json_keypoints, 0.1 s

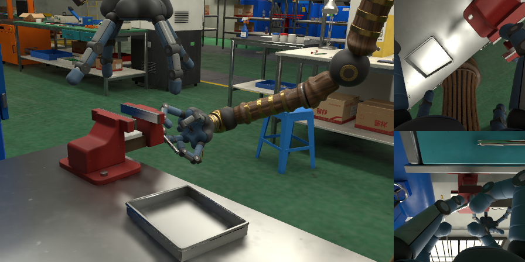R 657 -312 12, 70 71 0, -50 50 70, 14, tips 0 0 178, 34 0 132, 0 34 132, -34 0 132. L 699 -4 241, 1 0 -100, 70 -71 0, 181, tips 0 100 179, 141 0 162, 0 -100 179, -141 0 162. Camera 623 785 385, -5 -95 -31, -100 4 3
{"right": {"points": [572.2, -397.6, 11.8, 665.3, -320.9, -0.1, 648.1, -303.9, 24.0], "thumb": [0.0, 0.2, 178.5], "index": [34.1, 0.2, 132.3], "middle": [0.0, 34.0, 132.4], "ring": [-34.0, 0.2, 132.4]}, "left": {"points": [698.5, -3.9, 360.8, 770.0, -75.1, 241.2, 628.3, 67.5, 240.5], "thumb": [0.0, 100.4, 179.2], "index": [140.6, 0.0, 162.3], "middle": [0.0, -100.3, 179.2], "ring": [-140.6, 0.0, 162.3]}}

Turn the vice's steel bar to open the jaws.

{"right": {"points": [612.1, -385.8, 24.6, 705.9, -310.1, 12.2, 689.3, -293.1, 36.2], "thumb": [0.0, 0.8, 178.3], "index": [34.2, 0.2, 132.3], "middle": [0.0, 34.1, 132.7], "ring": [-34.4, 0.1, 132.1]}, "left": {"points": [699.6, -4.7, 360.1, 765.4, -70.2, 240.3, 634.8, 61.2, 239.9], "thumb": [0.0, 93.2, 179.2], "index": [146.3, 0.0, 157.3], "middle": [0.0, -89.6, 179.2], "ring": [-146.3, 0.0, 157.3]}}
